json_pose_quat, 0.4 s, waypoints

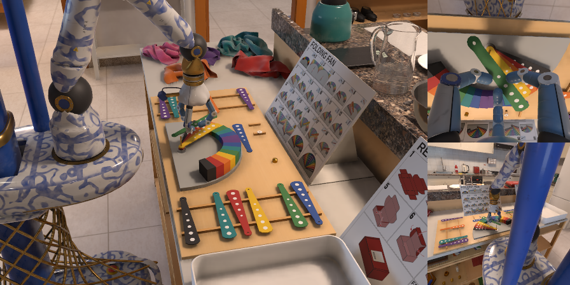R 388 26 887, -2 3 -100, 47 88 2, 25, tips 0 -20 132, 20 11 133, -17 8 132. Base. Camera 216 -1170 1573, 16 84 -52, 98 -20 -2
{"arm": {"position": [0.388, 0.026, 0.887], "rotation": [0.016, -0.241, -0.970, -0.012], "gripper": 0.025, "thumb": [0.000, -0.020, 0.132], "index": [0.020, 0.011, 0.133], "middle": [-0.017, 0.008, 0.132]}, "base": [0.000, 0.000, 0.000]}

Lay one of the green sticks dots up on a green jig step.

{"arm": {"position": [0.390, 0.049, 0.879], "rotation": [0.020, -0.269, -0.963, -0.019], "gripper": 0.010, "thumb": [0.000, -0.019, 0.131], "index": [0.014, 0.008, 0.129], "middle": [-0.014, 0.007, 0.130]}}
